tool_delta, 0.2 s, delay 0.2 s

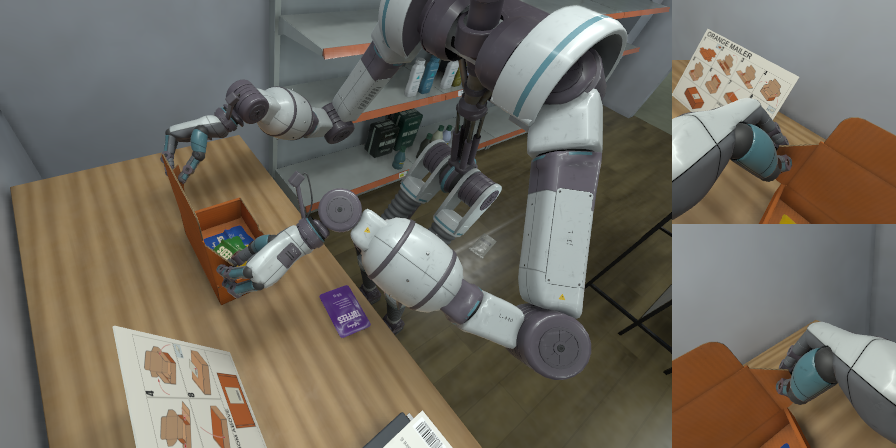R -301 600 669, -12 62 -77, -99 1 16, 0, tips 21 47 152, 29 65 153, 6 67 155. L -129 602 410, -75 63 19, 24 -2 97, 0, tips 21 -46 152, 29 -64 154, 5 -67 155. Base. Camera 1562, 10 73 68, 99 -14 0

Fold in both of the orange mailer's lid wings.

R505468508479500517500t503514495i499492497m500492497 L507532509522500483500t502486495i500508497m501507497 B500500500
